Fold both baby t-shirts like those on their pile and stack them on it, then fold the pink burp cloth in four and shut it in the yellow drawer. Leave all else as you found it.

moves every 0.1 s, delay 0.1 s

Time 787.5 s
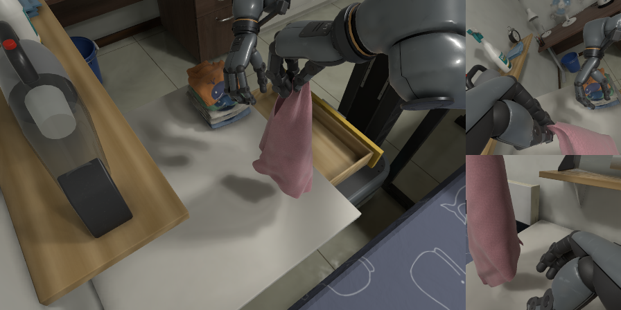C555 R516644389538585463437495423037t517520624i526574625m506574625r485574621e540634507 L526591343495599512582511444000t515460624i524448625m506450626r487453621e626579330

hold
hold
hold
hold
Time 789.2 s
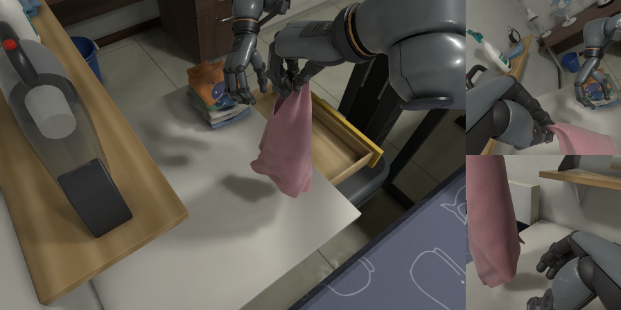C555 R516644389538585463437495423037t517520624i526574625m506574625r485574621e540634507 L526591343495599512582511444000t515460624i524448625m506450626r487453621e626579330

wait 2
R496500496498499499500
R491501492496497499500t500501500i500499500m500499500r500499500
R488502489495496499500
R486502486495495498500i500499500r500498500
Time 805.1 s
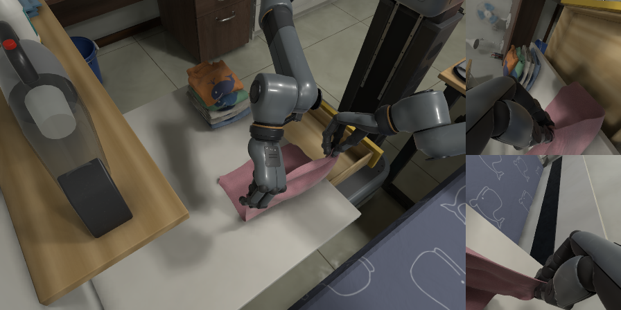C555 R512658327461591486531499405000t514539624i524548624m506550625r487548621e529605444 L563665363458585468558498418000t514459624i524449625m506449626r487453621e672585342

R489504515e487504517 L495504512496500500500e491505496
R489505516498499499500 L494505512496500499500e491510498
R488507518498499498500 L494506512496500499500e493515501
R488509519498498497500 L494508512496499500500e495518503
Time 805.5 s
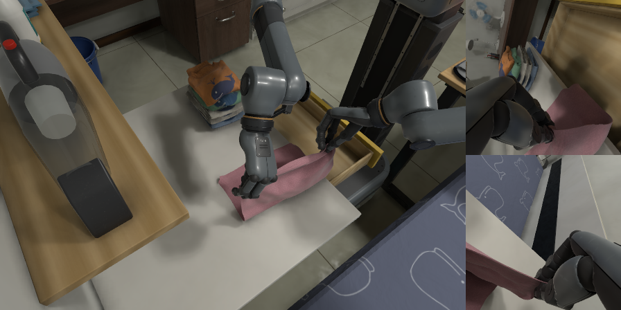C555 R509659333462591484533497406000t514539624i524548624m506550625r487548621e524608451 L561667367458583463557493418000t514459624i524449625m506449626r487453621e669588340

R488511518498498497500 L494509512496499500500e496522506
R488512517497498498500 L494510511496500499500
R489514517497499498500 L494511511495500499500
R489516517498499498500 L494512511495500500500
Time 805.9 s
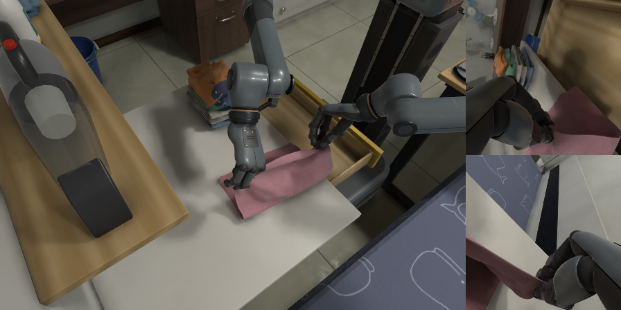C555 R504664341466592480536493407000t514539624i524548624m506550625r487548621e520611460 L558670372457580458558488419000t514459624i524449625m506449626r487453621e666597342

R490517516498498498500 L494512511496500500500
R490518515498498498500 L495513510496500499500
R491518513498499498500 L496514509496500500500
R492519512498499498500 L497515507496500500500
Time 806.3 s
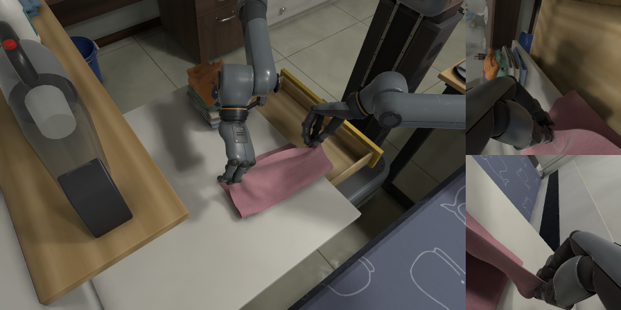C555 R501670347468592477538490408000t514539624i524548624m506550625r487548621e518613467 L555675376457578454557484420000t514459624i524449625m506449626r487453621e664606347

R494518511499498497500 L498515506496500500500
R494518510499498497500 L499514506495501500500
R495517508499498497500 L499513505496501500500e498511507
R495516507499498498500 L499512505497500500500e497509506
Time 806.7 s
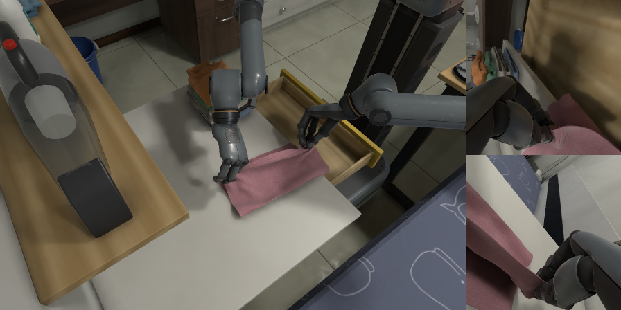C555 R498679352472592474540486409000t514539624i524548624m506550625r487548621e518614470 L553681380456574449556478420000t514459624i524449625m506449626r487453621e663613351

R496513506499498499500 L499511503
R497512505499499499500 L500510503498500499500
R498510505499499499500 L501509502
R498508503 L501507502
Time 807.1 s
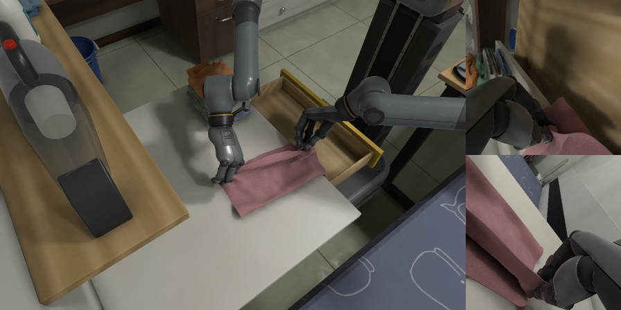C555 R496685355475593472541484410000t514539624i524548624m506550625r487548621e517614470 L552686382456572446556475421000t514459624i524449625m506449626r487453621e662617354

R498505502500499500500 L501505500
L501502499500499499500
hold
hold
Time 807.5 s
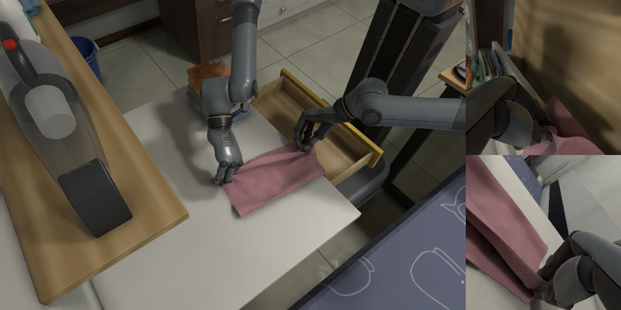C555 R496687356476593471543483411000t514539624i524548624m506550625r487548621e518614470 L552688382456572446556475421000t514459624i524449625m506449626r487453621e662618355

hold
L501501500500503499500
L501500500500507500500
L502500500501510500500
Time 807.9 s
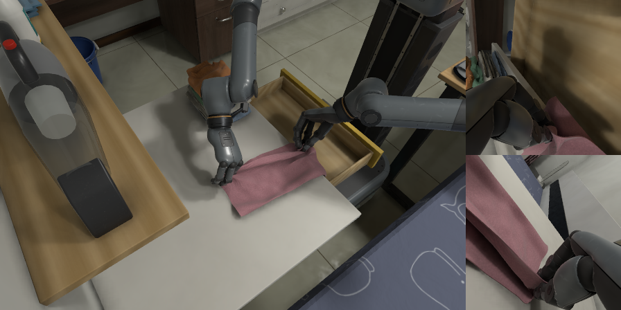C555 R496687356476593471543483411000t514539624i524548624m506550625r487548621e518614470 L552688382456572446555474420000t514459624i524449625m506449626r487453621e661618354

L502500500501512500500
L501500500501514500500e485477476
L500499501502515500500
L501499501502517500500
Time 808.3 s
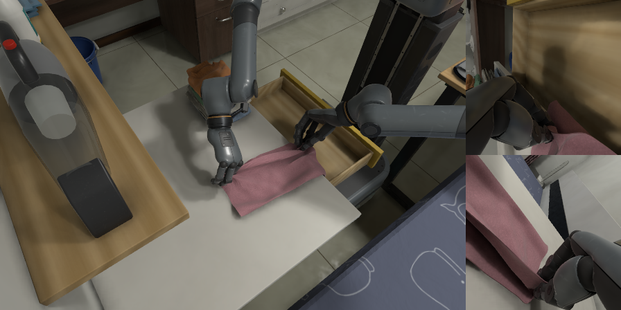C555 R496687356476593471543483411000t514539624i524548624m506550625r487548621e517614470 L552687383445572458537476410000t514459624i524449625m506449626r487453621e657610346

L501499501502517501500e468464474
R500500500 L500500500502514500500
L500499499501511500500e476476487
L500500499501509500500
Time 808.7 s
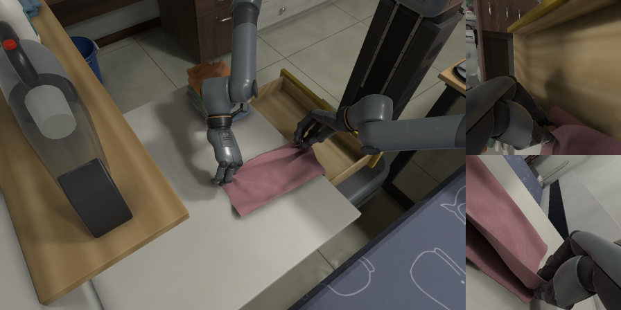C555 R496687356476593471542483411000t514539624i524548624m506550625r487548621e517614470 L552687384437573473516478404000t514459624i524449625m506449626r487453621e645596335

L500501500501510500500
L501500501502513500500
L500499502502516500500
L499500502502517499500
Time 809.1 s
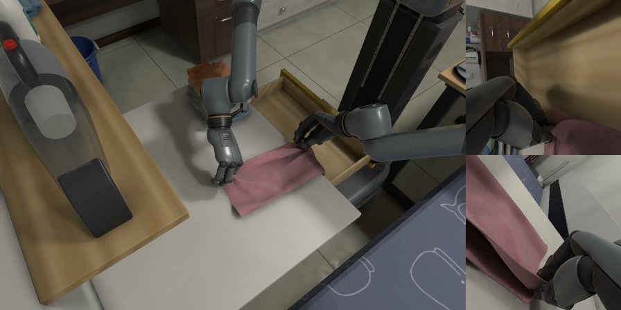C555 R496687356476593471543483411000t514539624i524548624m506550625r487548621e517614470 L552687384434573485500479402000t514459624i524449625m506449626r487453621e647598336

L498500501501516499500
L499500501501514499500
L499499500501513499500
L500500501501511499500
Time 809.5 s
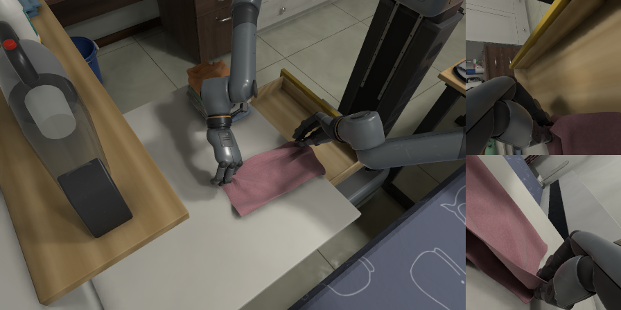C555 R496687356476593471543483411000t514539624i524548624m506550625r487548621e517614470 L551687385434575501477482404000t514460624i524450625m506449626r487453621e646601338

L499500501501508499500
hold
L500499500500501500500
hold
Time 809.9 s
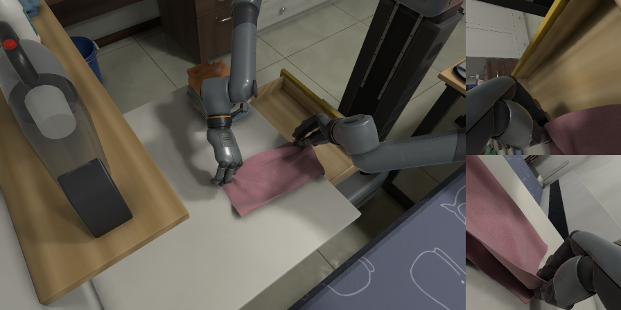C555 R496687356476593471543483411000t514539624i524548624m506550625r487548621e517614470 L551687385435575509468483407000t514460624i524450625m506449626r487453621e644602338

hold
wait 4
L500500500
Rt505523491i499489495m500494497 Lt506476490i499514494m500508496r500499500
R499500501t504516494i500496498m500498498r500503500 L500500502t505484494i499508497m500503497r500496500
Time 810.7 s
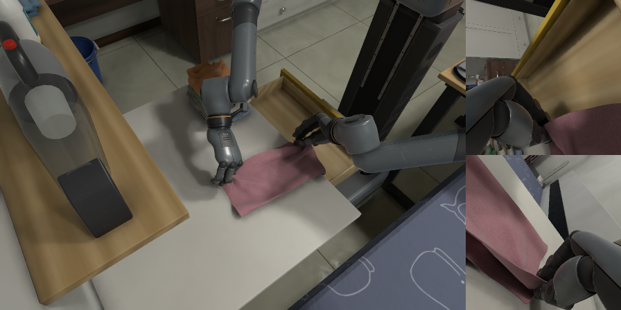C555 R496687356476593471543483411000t514539624i524548624m506550625r487548621e517614470 L551687385435575509468483407000t514460624i524450625m506449626r487453621e644602338

R499499502t503507498i500502500m500502499r500505500 L501500503t504493497i500502498m500500498r500495500
R499499503t503495500i501511501m500510500r499512500 L501500503t503505499i501492500m500493499r499494499
R499499503t503499500i501506500m500504500r499506500 L501500503t503500500i500496500m500498500r500496500
R498499504t503493500i501510499m500507500r499508500 L501500503t503506500i501492500m500494500r499492500
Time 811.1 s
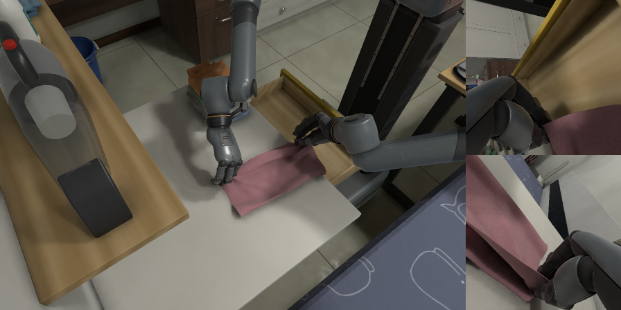C555 R495687357476593471543483411000t515539623i524553625m506555624r487554621e517614471 L551687386435575509468483407000t514461624i524448625m506446625r487448621e644602338

R498498504t501497500i500504500m500502500r500503500 L501499503t501504500i500496500m500497500r500495500
R499498503t500492500i501507500m500507500r499507500 L502499503t500509500i501492500m500492500r499491500
R500497502t499496500i500502500m500503500r500503500 L502496503t500503500i500498500m500498500r500497500
R500494501500500499500t500493500i501506500m500507500r499507500 L503489502501497498500t500506500i501494500m500494500r499493500
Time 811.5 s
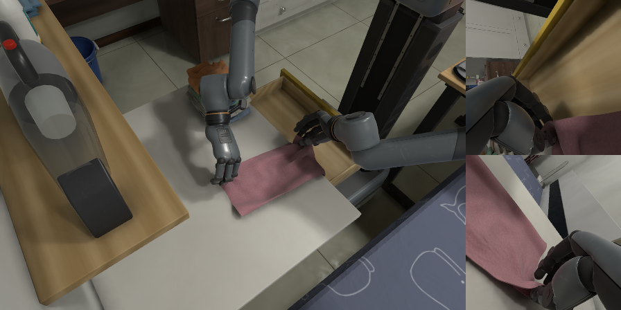C555 R495686358476593471543483411012t517533624i525562625m506561625r486561621e516614473 L552687387435575509468483407010t517466624i525440625m506440625r486440621e644602338

R499491501500501498500t500497500i500503500m500503500r500503500 L503483500502494497500t500502500i500497500m500497500r500497500
R499488502501502498500t500495500i500505500m500505500r500505500 L504482499502491496500t500507500i501492500m500492500r499493500
R500487503501502498500t500497500 L505484498502490495500t500503500i500498500m500498500r500498500
R501486502501503498500t500496500i500503500m500503500r500504500 L507487498504489495500t500507500i501494500m500494500r499494500
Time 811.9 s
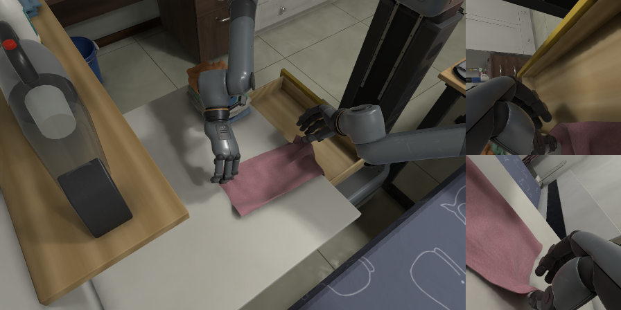C555 R494683358477593471541482411022t517528624i525566625m506566625r486566621e515613474 L553682388437577506473485405019t517471624i525435625m506435625r486435621e646597336

R501486502501503497500t500497500i500503500m500503500 L507489497505487495500t500503500i500498500m500498500r500498500
R503486502501503497500t500497500r500502500 L508489496505486495500t500505500i500495500m500495500r500495500
R505486503501504497500t500497500i500503500m500503500r500503500 L508490495505485495500t500502500i500498500m500498500r500498500
R507487505501505496500 L508491495506485495500t500504500i500496500m500496500r500496500
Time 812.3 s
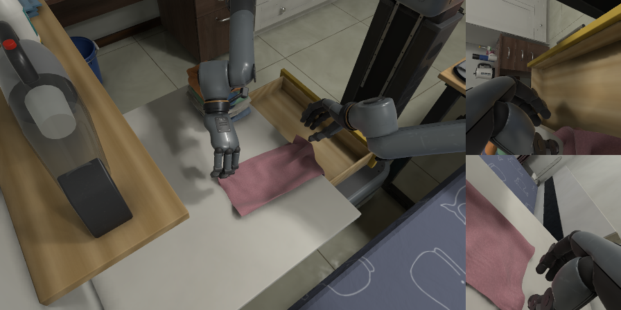C555 R495677360480594474536482409031t517523623i526571625m506571625r485571621e514613477 L557676386443582499492493401031t517477624i526429625m506429625r485429621e650592335

R508487506500506496500t500497500i500503500m500503500r500503500 L508492495506485495500
R510489508500506497500 L508494495506485496500t500503500m500497500
R511489508499506497500t500498500i500502500m500502500r500502500 L508495494506485497500t500502500i500498500r500498500
R512491509499506497500 L508496494506486497500i500499500
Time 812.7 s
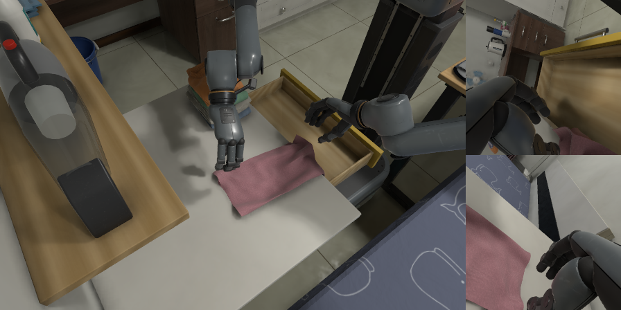C555 R499671362483596476527481406038t517520623i526574625m506574625r485574621e515615482 L560673383450586494515502401039t517481624i526425625m506425625r485425621e656588335

R512493509499506497500t500498500i500501500m500501500r500501500 L507497494506487498500
R511495508499505497500 L506498494505489499500
R511496507499505497500i500501500m500501500r500501500 L506498495505490499500
R509497506499504498500 L505499495504492499500
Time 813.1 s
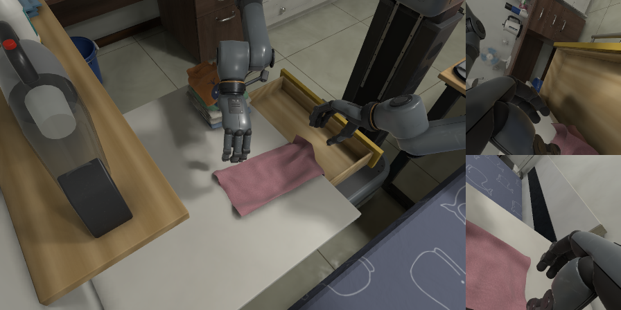C555 R504668366485596476518479404041t517518623i526575625m506575625r485575621e518619488 L564671381454588493534510407041t517482624i526424625m506424625r485424621e663586337

R507498505499503499500 L503500496503494500500
R504499503 L501500498
L500500500500499500500
hold
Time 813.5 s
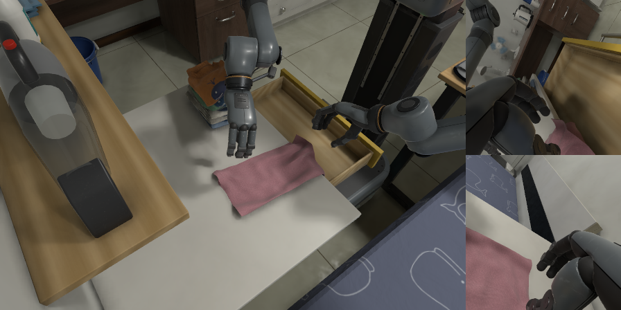C555 R507667368486596475513477404042t517518623i526576625m506576625r485576621e520622491 L565671379455589493543514411041t517482624i526424625m506424625r485424621e667586339

L500500500
R501499501500501500500t500499500i500501500m500501500 L501500500500499500500t500501500i500499500m500499500r500499500
R506499504499502499500 L502499499502497500500
R511499507498504498500t500498500i500501500m500501500r500501500 L504499498503494499500t500502500i500498500m500498500r500499500
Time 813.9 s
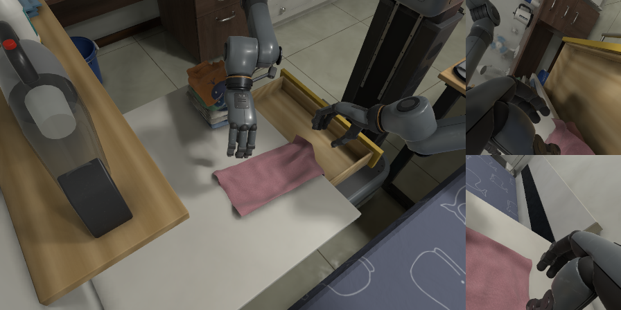C555 R507667368486596475513477403042t517518623i526576625m506576625r485576621e521622491 L565671379455589492543514411041t517482624i526424625m506424625r485424621e667585339

R513498509498505497500i500501500 L505499498504492499500r500499500
R515498510498505497500t500498500i500502500m500502500r500502500 L505499497504490499500t500502500i500498500m500498500r500498500
R517498511497506497500 L506499496505489499500
R519499512496507497500t500498500i500502500m500502500r500502500 L505499496506488499500t500502500i500498500m500498500r500498500
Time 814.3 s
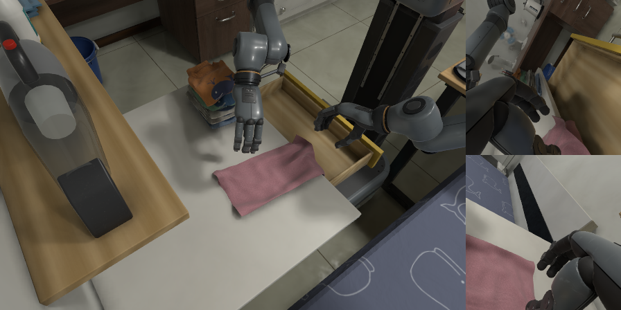C555 R512667371487596474506474404045t517516623i526577625m506577625r485577621e526627496 L567671378457590493552518416045t517484624i526423625m506422625r485423621e671585341

R520499514495507497500r500502500 L505499496507487499500
R520500514495507497500t500498500i500502500m500502500r500503500 L506499496508486500500t500503500i500498500m500498500r500498500
R521500514495508496500r500502500 L506499496508486501500r500498500
R522500513494508496500t500497500i500503500m500502500r500502500 L505500496509486501500t500503500i500497500m500497500r500497500
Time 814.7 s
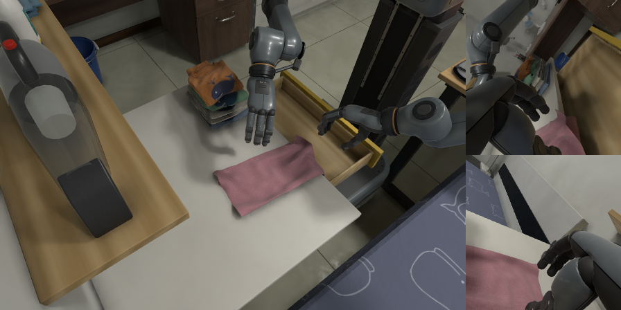C555 R521666377489594468494467406049t516514623i527579625m506580625r484580621e538634503 L570670376460591494568526432049t516486624i527420625m506420625r484420621e678587346

R521500513493508497500i500502500m500502500 L504500495509485501500
R520501513493509497500t500497500i500503500m500503500r500503500 L503501495509484502500t500503500i500497500m500497500r500497500
R520501512492509497500m500502500 L502501495510485504500
R520502512492508497500t500498500i500502500m500502500r500503500 L503502495510485505500t500503500i500498500m500498500r500498500
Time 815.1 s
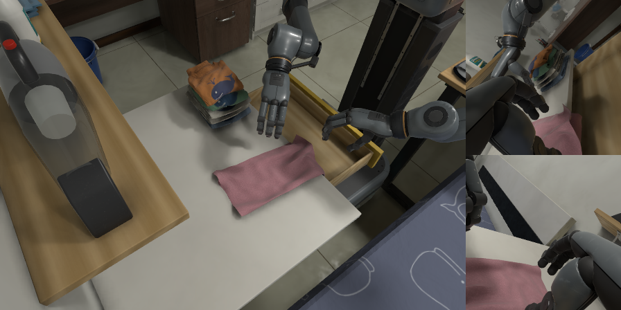C555 R529666382490592461482460410054t516512623i527582625m506582625r484582621e556639510 L572670374459591498579534449054t516489624i527418625m506417625r484418621e687593356

R520504512492508498500 L502504495510486505500
R519504511491508499500t501497500i500502500m500502500r500502500 L501505495510486506500t501502500i500498500m500498500r500498500
R518506510491507499500m500502500 L501506495510486507500i500498500r500498500
R518507510491507499500t500497500i500503500m500503500r500502500 L501507495509487507500t500503500i500497500m500497500r500497500
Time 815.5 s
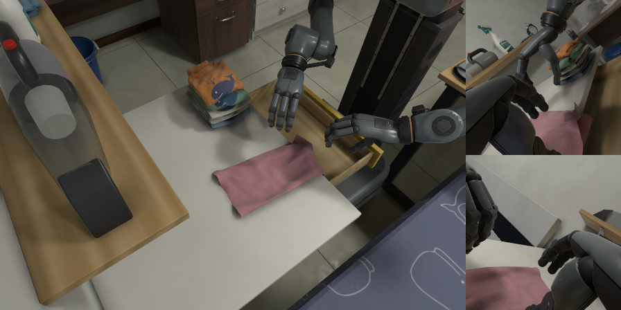C555 R538667387488587452470450419058t516510623i527584625m506584625r484585621e579640515 L572672372453588503585546474059t516491624i527416625m506415625r484415621e694603371

R516508508491507500500 L500508496508488508500t500502500
R513508506492506500500 L500507497506489507500
R508505503495503500500e520493496 L501505498503493504500
Re498500502
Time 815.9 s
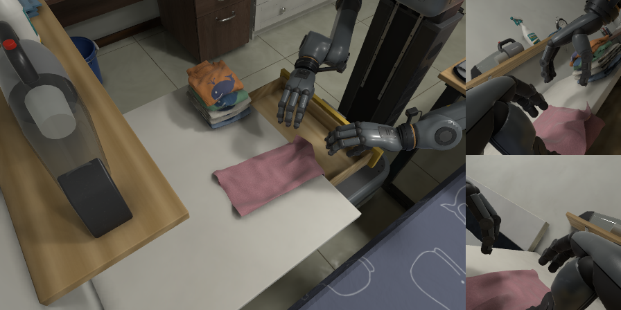C555 R546670390483579441461439431064t517506624i527587625m506587625r484587621e602635513 L573675370441581504581559499065t517494624i527413625m506412625r484412621e696613389

Re490503504 L499501500500500500500
Re489503505
hold
Re489503505
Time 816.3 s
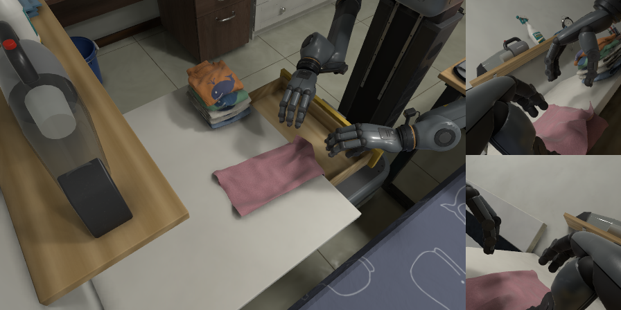C555 R546670391482578440460438432064t517506624i527587625m506587625r484587621e600635514 L573675370440580503580560501065t517494624i527413625m506412625r484412621e696614391

R500500500
R500501500e483503507
Re474504511
R501502500500500499500t500499500i500501500m500501500r500502500e466504513 Lt500502500i500499500m500499500r500499500
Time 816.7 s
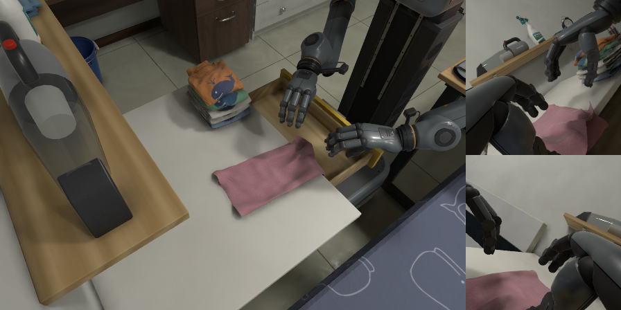C555 R547670391482578440461438432064t517506624i527587625m506587625r484587621e596636517 L573675370440580503580560501065t517494624i527413625m506412625r484412621e696614391

R505503500498502499500e459503515 L499502500502497503500
R508505501496503500500t500499500m500501500e459501514 L499505499504493505500i500499500r500499500
R509507502494504500500t500498500i500502500m500502500r500502500e466500508 L499507499504492506500t500502500i500498500m500498500r500498500
R509510501494505500500e474500502 L498509499504491506500
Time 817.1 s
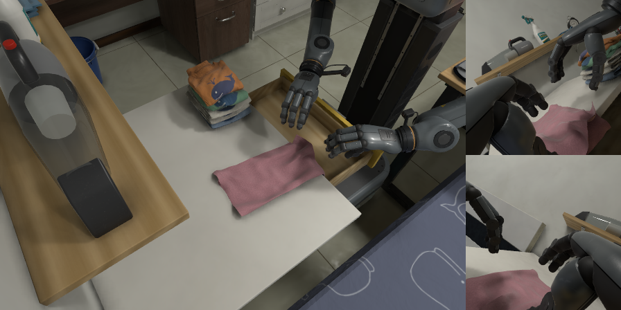C555 R548671391480577439459437434066t517506624i527588625m506588625r484588621e580638522 L572676370438578503578562505067t517495624i527412625m506412625r484412621e695616396

R509513499494505501500t500497500i500503500m500503500r500502500e481501497 L496511499504491507500t500502500i500498500m500498500r500498500
R509517497494505501500m500502500 L495513500503491507500
R509520495495504501500t500497500i500502500m500502500r500502500 L495513501502492506500t500502500i500498500m500498500r500498500
R509520495496504501500 L495513502502493505500
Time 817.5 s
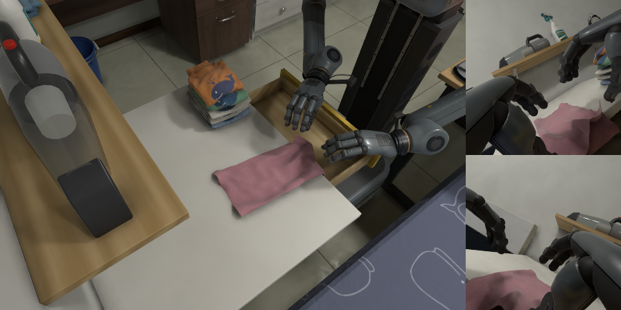C555 R551676391474571434456431443071t516503624i528590625m506590625r484590621e571638521 L571680370430572499571569518071t517497624i528410625m506410625r484409621e690622409

R508519495496504501500i500502500m500502500r500502500 L495512502502494505500t500502500i500498500m500498500r500498500
R506517495497503501500 L495511502501495504500
R504513496498502500500i500501500 L496508501501496503500
R502507498 L498504500
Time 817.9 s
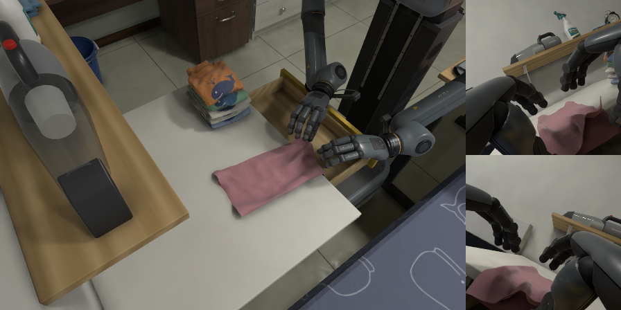C555 R555685388469565431454426451075t516501624i528593625m506593625r483593621e569640515 L568686371425566493562574528075t517499624i528408625m506407625r483407621e683627417

hold
hold
R498503500t500498500i500501500m500501500r500501500 L498502500t500501500i500499500m500499500r500499500
R496506499t500497500i500502500m500503500r500503500 L496505499t500503500i500497500m500497500r500497500
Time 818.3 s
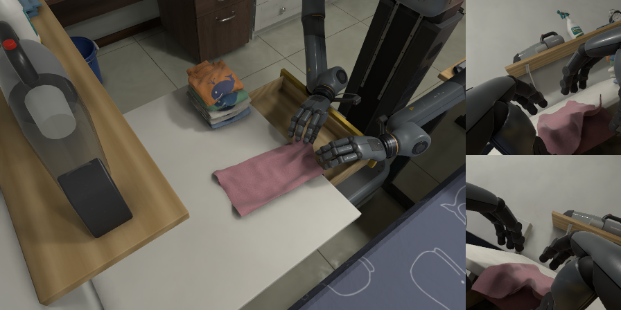C555 R555687388468565430453426452076t516501624i528593625m506593625r483593621e569641513 L568687371424565492560574529076t516500624i528407625m506407625r483407621e682628418

R495508498i500503500 L495507498
R494509497t501498500r500503500 L494508497t500503500i500497500m500497500r500497500
R493509496t501497500i500503500m500503500r500503500 L492509496t500503500i500497500m500497500r500497500
R492510495 L490509496t500503500i500497500m500497500r500497500
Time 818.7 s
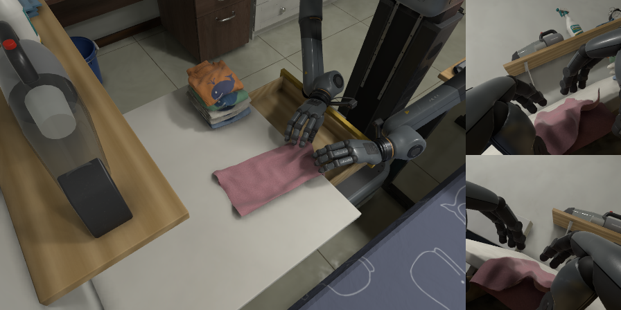C555 R553690387468565430453426452082t517497624i528596625m506596625r483596621e567641511 L565690370424565493560574529083t516503624i528404625m506404625r483404621e679630417

R491509492t500496500i500504500m500504500r500504500 L489508495t501503500i500497500m500496500r500496500
R491509491t500498500i500502500r500502500 L489508494t501503500i500497500
R490507491t500498500i500502500m500503500r500502500 L489506493
R489505492 L489504493
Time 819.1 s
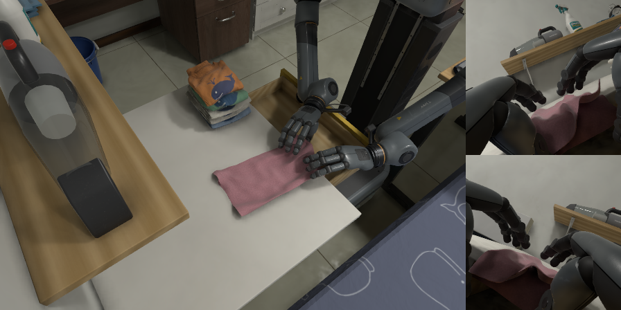C555 R549694384468564430453426452090t517494623i528600625m506600625r483600621e564642507 L561693368424565493560574529091t517507624i528400625m506400625r483400621e674633415

R490502492m500501500r500501500 L490503493
R491502493 L491502493
R492501494 L493501494
R494501496 L494500496
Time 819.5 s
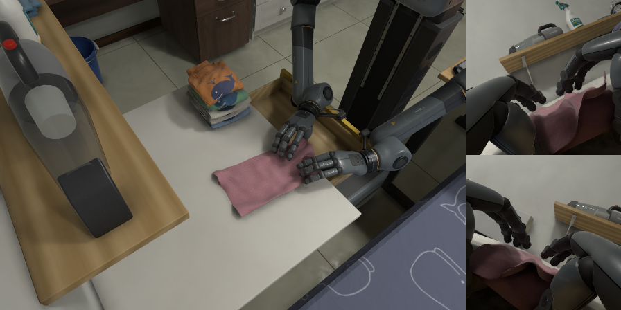C555 R545695380468564430453426452092t517493623i529601625m506601625r483601621e562642503 L556695364424565493560574529092t517508623i529399625m506399625r483399621e671635412

R496500498 L497500498
hold
hold
hold
R501498501t500503501i500499500r500496500 L500498500t500497501i500501501r500504500
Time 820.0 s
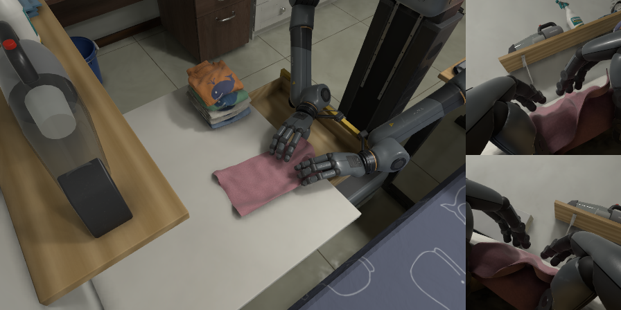C555 R543695379468565431453426452092t517493623i529601625m506601625r483601621e560642501 L555695363424565493560574529092t517508623i529399625m506399625r483399621e669636411

R501497501t500508502i500496501m500498500r500495500e505500503 L501496500t500493502i500503501m500501500r500505500
R501495501t500502500i500498500m500501500r500497500 L502495501t500497500i500504500m500503500r500502500
R502494501t500505501i500497501m500499500r500498500 L502495502t500496501i500501500m500501500r500501500
R503494503t500497499i500500499m500498500 L503495502t500502499i500496498m500501500r500502500
